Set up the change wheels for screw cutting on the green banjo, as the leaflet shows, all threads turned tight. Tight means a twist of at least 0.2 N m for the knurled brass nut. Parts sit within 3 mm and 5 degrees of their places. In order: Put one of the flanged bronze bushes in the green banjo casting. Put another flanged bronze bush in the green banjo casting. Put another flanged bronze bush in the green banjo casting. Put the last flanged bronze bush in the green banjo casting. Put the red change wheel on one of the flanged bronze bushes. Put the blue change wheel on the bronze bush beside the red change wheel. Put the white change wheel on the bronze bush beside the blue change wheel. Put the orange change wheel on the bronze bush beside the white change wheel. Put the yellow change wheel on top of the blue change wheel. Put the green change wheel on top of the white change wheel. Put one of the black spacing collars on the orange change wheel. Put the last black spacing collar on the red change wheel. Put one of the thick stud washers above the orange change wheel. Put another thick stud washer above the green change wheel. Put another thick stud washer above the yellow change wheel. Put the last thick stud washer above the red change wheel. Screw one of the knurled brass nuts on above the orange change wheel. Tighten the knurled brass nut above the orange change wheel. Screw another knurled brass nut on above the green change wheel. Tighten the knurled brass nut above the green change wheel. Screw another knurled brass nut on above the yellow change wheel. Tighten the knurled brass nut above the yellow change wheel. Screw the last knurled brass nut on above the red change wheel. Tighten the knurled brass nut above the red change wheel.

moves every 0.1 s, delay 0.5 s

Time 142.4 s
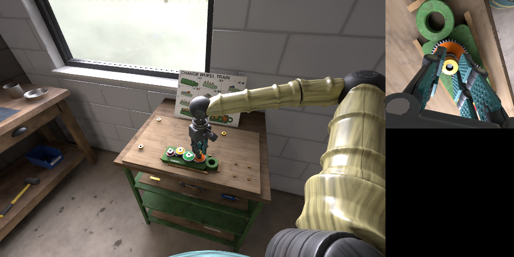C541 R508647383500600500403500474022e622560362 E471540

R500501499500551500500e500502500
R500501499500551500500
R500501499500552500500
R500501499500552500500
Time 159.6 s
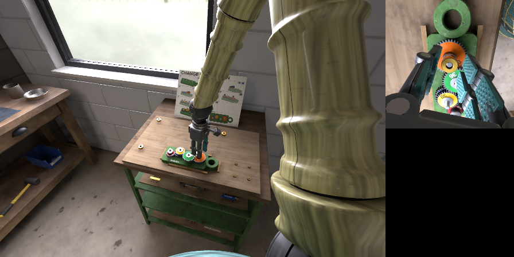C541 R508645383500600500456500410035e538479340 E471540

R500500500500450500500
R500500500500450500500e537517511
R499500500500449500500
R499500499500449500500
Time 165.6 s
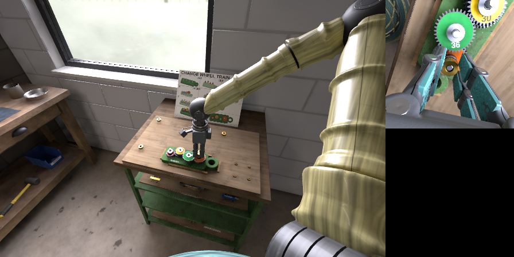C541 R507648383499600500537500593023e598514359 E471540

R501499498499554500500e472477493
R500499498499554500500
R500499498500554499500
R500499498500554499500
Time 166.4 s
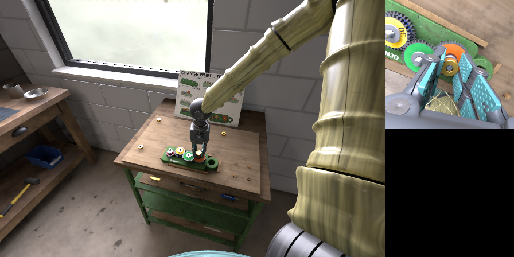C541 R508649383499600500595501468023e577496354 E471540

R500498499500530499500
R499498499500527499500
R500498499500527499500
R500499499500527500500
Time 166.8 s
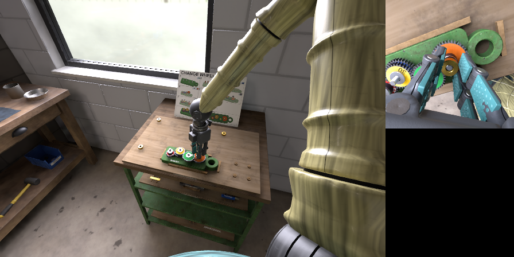C541 R508648383499600500542501409023e562488350 E471540

R500499499500527500500
R500499499500527500500
R500499499500527499500
R500499499500524499500
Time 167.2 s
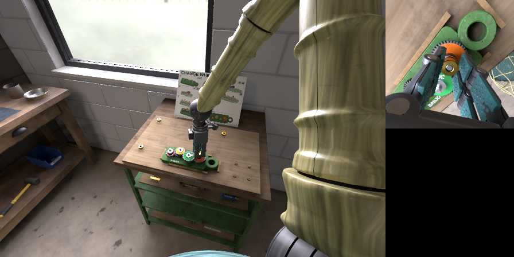C541 R508648383500600500500500400023e552485347 E471540

R500499499500520500500
R500499499500513500500
hold
hold
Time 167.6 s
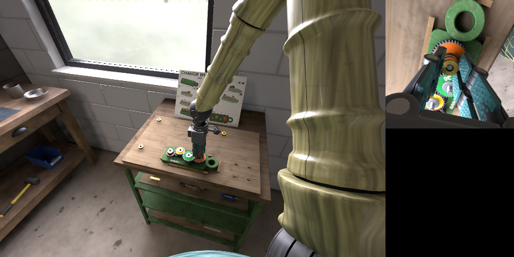C541 R508648383500600500461500408022e544482345 E471540

R500499499500502500510
R500499499500501500506
hold
hold
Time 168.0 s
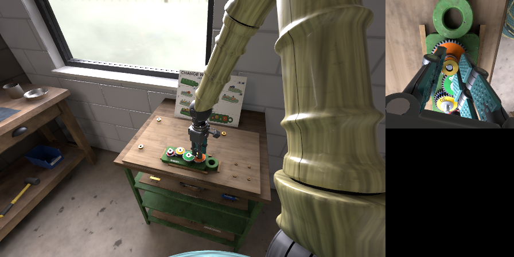C541 R508648383500600500445500417022e540482344 E471540

R500499500
R501491502500494500500
R503482504500486500500
R509481511500474500500
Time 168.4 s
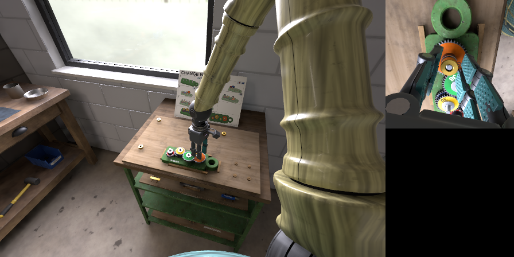C541 R508648383500600500444500417028e540481344 E471540

R516487520500461500500
R520495526499454500500
R521500527499453500500
R520500527500452500500e556529513
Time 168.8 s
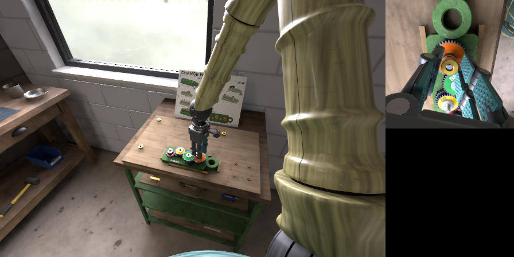C541 R508646383500600500450500414029e546480342 E471540

R519499527501451500500
R520499527501451500500
R521500527501452500500
R521501527500453500500
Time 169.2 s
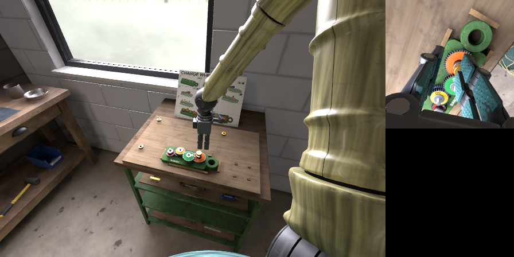C541 R515641392500600499507499400029e572488347 E471540

R519500525500453500500
R518499525501453500500
R519499525501454500500
R519501525501454500500
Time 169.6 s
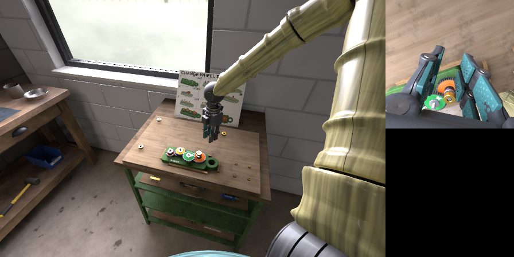C541 R524641405500600500573500432029e596503351 E471540

R518504525500455500500
R517508524500455500500
R515514521501455500500e509523506
R513520516501457500500
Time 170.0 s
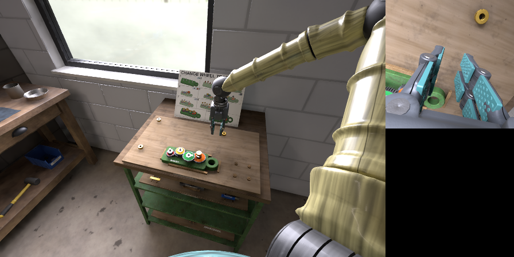C541 R534641418500600500600500506029e611517353 E471540

R508526510501464500500
R504525506501474500500
R501513502501487500500
hold
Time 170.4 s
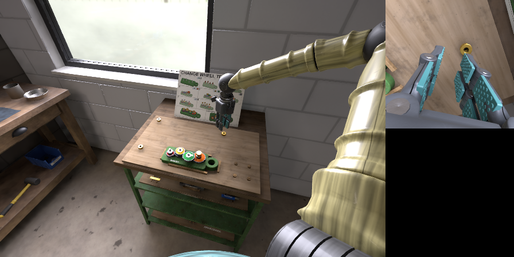C541 R542645428500600499573501568029e618529355 E471540

hold
hold
hold
R499508500500500500509
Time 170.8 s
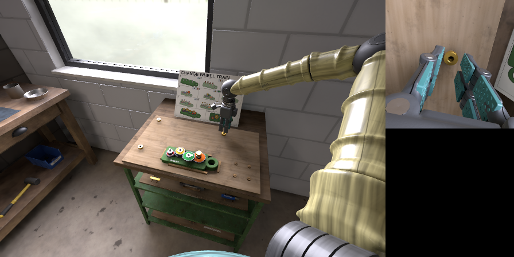C541 R545654431500600500541500591029e618536357 E471540

R499515499
R499516499
R500513499
R500507499500500500500
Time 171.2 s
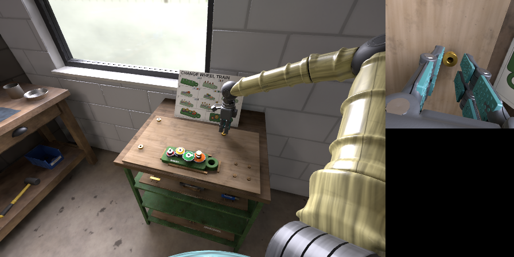C541 R545654431500600500541500591029e619536357 E471540

hold
R499499500
hold
R499500500500500500462
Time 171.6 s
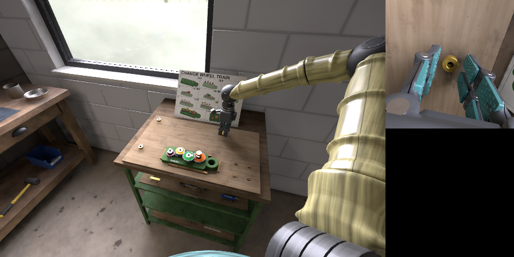C541 R545660431500600500541500591038e617538359 E471540

hold
R500499499
hold
hold
hold
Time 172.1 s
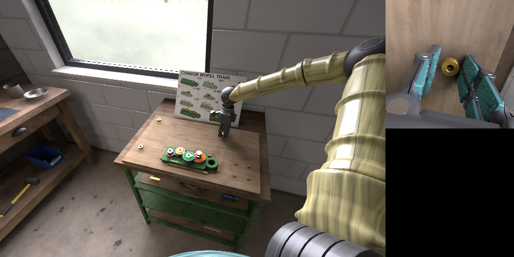C541 R545661431500600500541500591038e616539360 E471540

hold
hold
R499498500
R499490500
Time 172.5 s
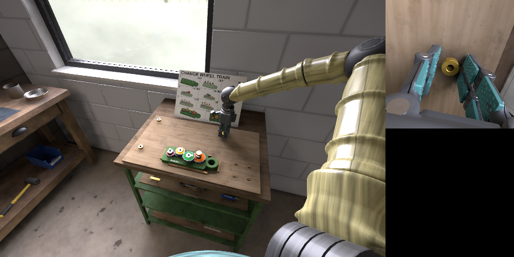C541 R545661431500600500540500591035e617539360 E471540

R499480499500498500500
R499470498500486500500
R497464496500473500500
R490466490500463499500
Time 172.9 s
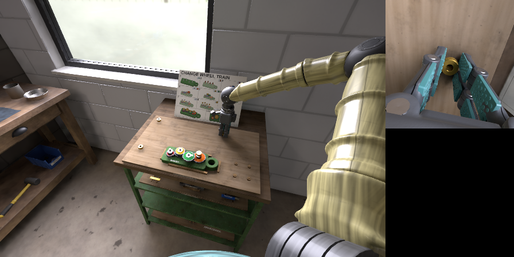C541 R545661431500600500541500591022e617539360 E471540

R484471484500456499500
R478480479499453499500
R475489475499453500500
R473496473500454500500
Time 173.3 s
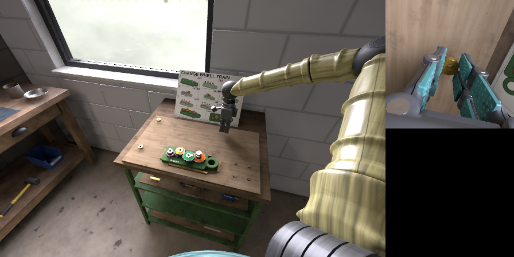C541 R544647430499600500513500599022e621537356 E471540

R472499472500453500500
R472499472499453500500
R472499472499453500500
R472500472500452500500
